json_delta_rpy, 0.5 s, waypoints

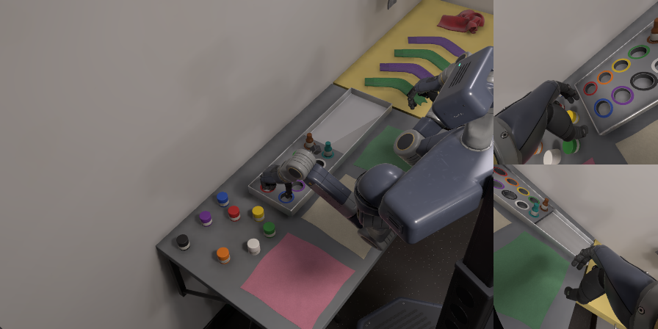R 475 -294 980, 0 0 -100, 92 40 0, 46, tips 15 16 124, 24 77 125, 7 77 125, -10 40 66, -22 39 59. L 486 273 910, 0 0 -100, -95 -31 0, 57, tips 15 -11 124, 24 -83 126, 7 -83 125, -10 -40 66, -22 -39 60. Base. Camera -513 774 2207, 64 -26 -72, -47 -87 -11

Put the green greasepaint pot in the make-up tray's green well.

{"right": {"position": {"x": 0.1, "y": 0.0, "z": 0.0}, "rotation": {"roll": -0.1, "pitch": 0.0, "yaw": 0.0}, "grip": 0.49, "thumb": {"thumb_x": 0.1, "thumb_y": -0.6, "thumb_z": 0.0}, "index": {"index_x": -0.1, "index_y": 0.0, "index_z": -0.1}, "ring": {"ring_x": -0.1, "ring_y": 0.0, "ring_z": 0.2}, "little": {"little_x": 0.4, "little_y": 0.0, "little_z": -0.8}}, "left": {"position": {"x": -58.1, "y": 74.2, "z": -14.4}, "rotation": {"roll": 0.0, "pitch": -0.1, "yaw": 3.1}, "thumb": {"thumb_x": 0.1, "thumb_y": 0.3, "thumb_z": 0.0}, "index": {"index_x": 0.0, "index_y": -0.2, "index_z": 0.0}, "middle": {"middle_x": 0.0, "middle_y": -0.2, "middle_z": 0.0}, "ring": {"ring_x": -0.1, "ring_y": -0.3, "ring_z": -0.5}, "little": {"little_x": 0.2, "little_y": 0.0, "little_z": 0.0}}, "base": {"forward": 0.0, "left": -0.1, "turn_left": 0.0}}
